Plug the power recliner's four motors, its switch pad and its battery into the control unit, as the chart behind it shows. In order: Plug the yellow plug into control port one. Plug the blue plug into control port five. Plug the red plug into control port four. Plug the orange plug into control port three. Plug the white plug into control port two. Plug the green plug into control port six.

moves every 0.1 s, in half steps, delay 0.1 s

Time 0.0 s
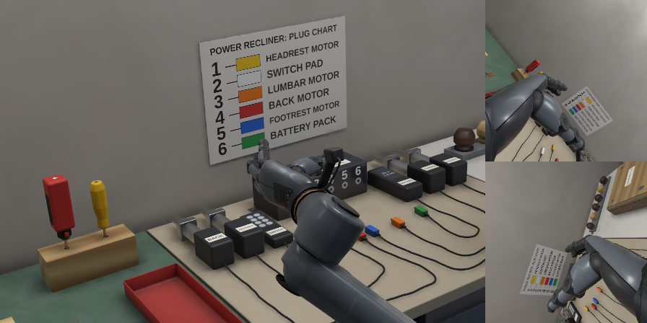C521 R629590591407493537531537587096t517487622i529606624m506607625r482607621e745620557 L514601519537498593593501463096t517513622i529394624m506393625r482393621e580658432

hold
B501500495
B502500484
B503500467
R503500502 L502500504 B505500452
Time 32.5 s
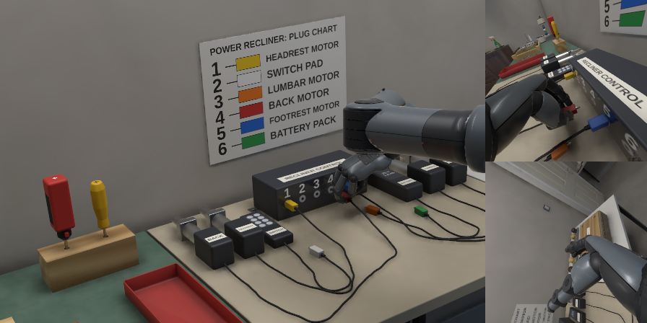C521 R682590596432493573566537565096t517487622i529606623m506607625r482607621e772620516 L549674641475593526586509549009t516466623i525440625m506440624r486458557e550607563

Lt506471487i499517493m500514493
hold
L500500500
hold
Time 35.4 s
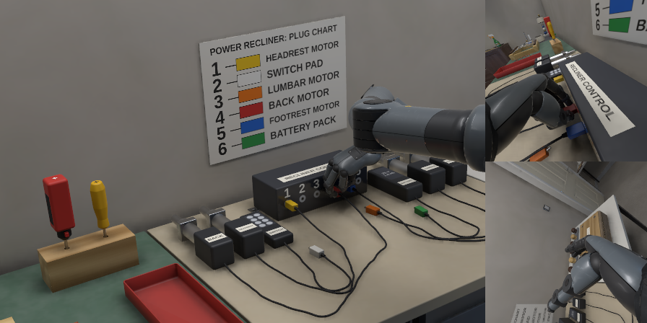C521 R683590596432493573566537565096t517487622i529606623m506607625r482607621e773620515 L545674649475593527586508551009t517466623i525440625m506440624r486457556e555608568

L501498498500500500500
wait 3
L500498500
hold
hold
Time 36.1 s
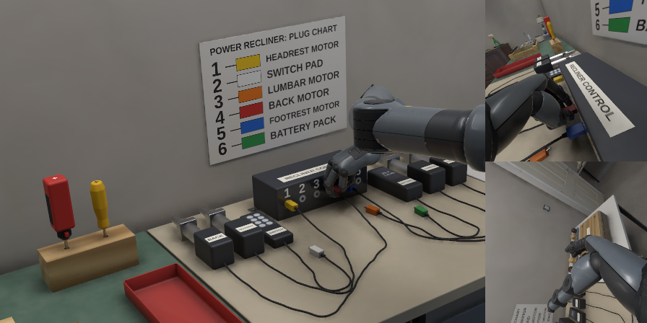C521 R683590596432493573566537565096t517487622i529606623m506607625r482607621e773620515 L545674649475593527585508551009t517466623i525440625m506440624r486457556e555608568

hold
Lt505470487i499517493m500513494
Lt501491497i500505498m500504498
Lt500501500i500499500m500499500
Lt500501500i500499500m500499500
Lt500501500i500498500m500498500
L501500498t500501500i500498500m500498500
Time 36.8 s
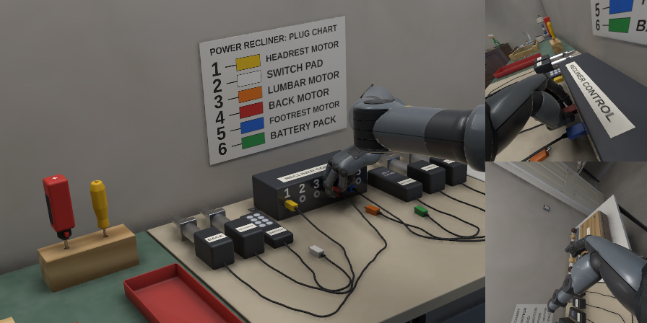C521 R683590596432493573566537565096t517487622i529606623m506607625r482607621e772620515 L545674649475593527585508551015t517469624i525437625m506438624r486457556e555608568

Lt500503500i500496500m500496500
Li500497500m500498500
Lm500500499r500501502
Li500500499m500501500r500502506
L501498498i500501500r500503506
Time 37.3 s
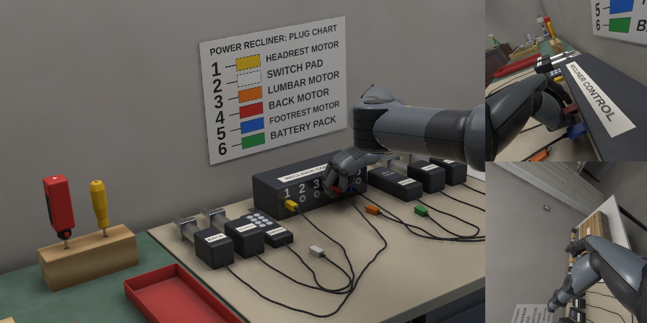C521 R683590596432493573566537565096t517487622i529606623m506607625r482607621e772620515 L545674649475593527585508551020t517472624i525434625m506436624r486457557e555608568

L506488492i500501500m500500501r500502506
L515476482t500499500r500501505
L534468465500496503500r500500504
L554468455502492504500
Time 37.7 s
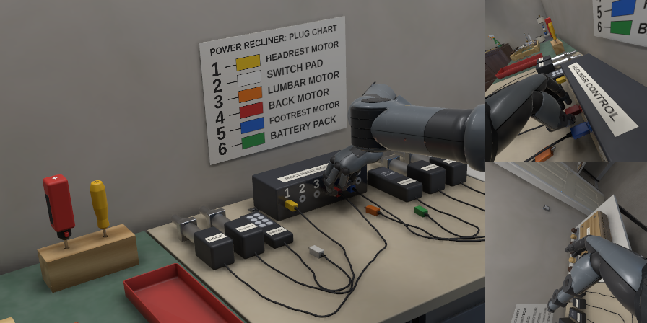C521 R683590596432493573566537565096t517487622i529606623m506607625r482607621e772620515 L547671646475593527585508552020t517471624i525435625m506436625r487460565e552606566

R500500500 L572480446507488505500e493486495
L583496441507484505500e505488506
L579516448504484505500e517488517
L567528457504488505500e522494521
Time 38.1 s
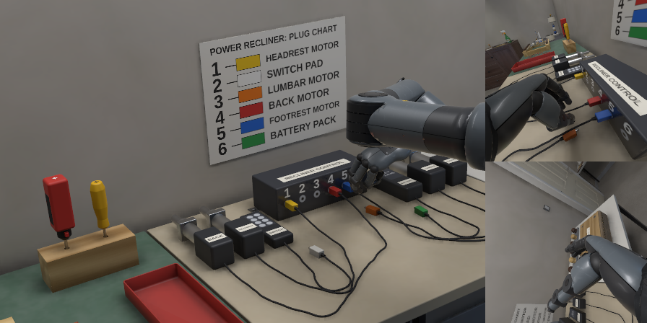C521 R682590596432493573566537565096t517487622i529606623m506607625r482607621e772620516 L561667636470591529581508559019t517471624i525435625m506436625r487460566e552604566

L544532472503492502500e518500515
L522526486e515496513
L509518494e510492510
L503508500
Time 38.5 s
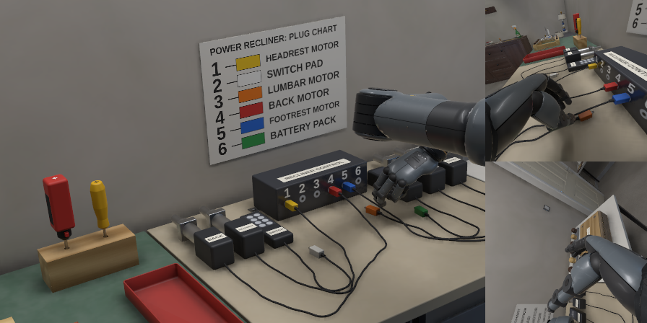C521 R683590596432493573566537565096t517487622i529606623m506607625r482607621e772620515 L571673629466590529577508563019t517471624i525435625m506436625r487460566e556603569

L500502500
hold
hold
hold
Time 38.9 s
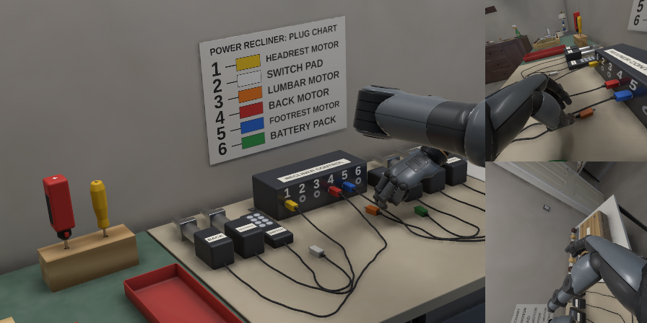C521 R682590596432493573566537565096t517487622i529606623m506607625r482607621e772620516 L571674629467590529577508564019t517471624i525435625m506436625r487460566e556602570

L501498516497500498500t500502500i500498500m500498500
L501498533493498495500
L504500547490498493500i500499500
L503504551491498491500
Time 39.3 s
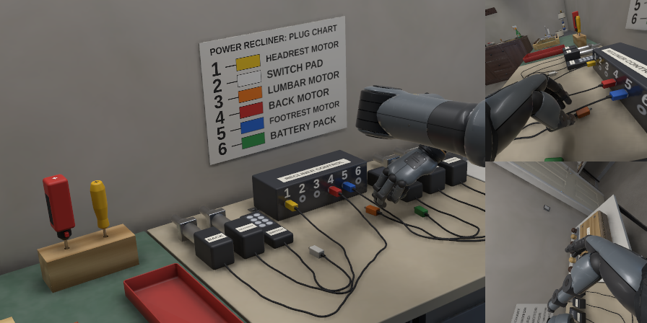C521 R682590596432493573566537565096t517487622i529606623m506607625r482607621e772620516 L571674634468591525576509564022t517472624i525434625m506434625r487460566e560603573

L503510541
L497512525498500499500
L496512509
L496510499
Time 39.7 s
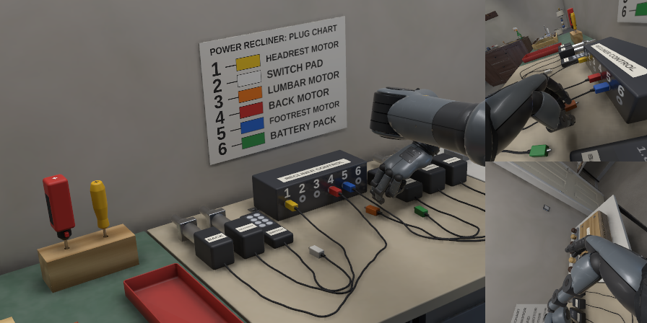C521 R683590596432493573566537565096t517487622i529606623m506607625r482607621e772620516 L571676641471593521576509564022t517473624i525434625m506434625r487460566e565605576

L483506486
L471502475
L475504477
L486510488
